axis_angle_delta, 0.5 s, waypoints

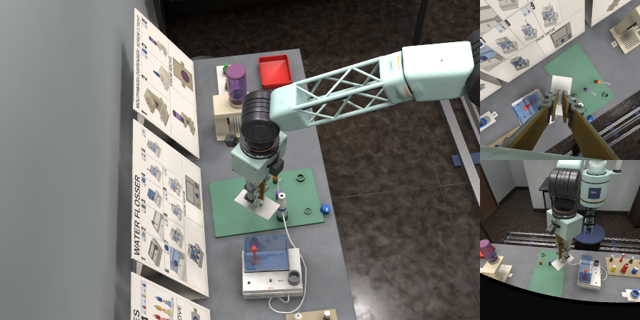R 1084 -214 181, 6 -5 -100, -66 -75 0, 11. Camera 1123 667 1546, 0 -59 -81, -99 9 -6

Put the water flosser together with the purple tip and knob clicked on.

position: -0.7 10.6 1.4; rotation: 0.00 -0.02 1.00 33.0; gripper: 0.0
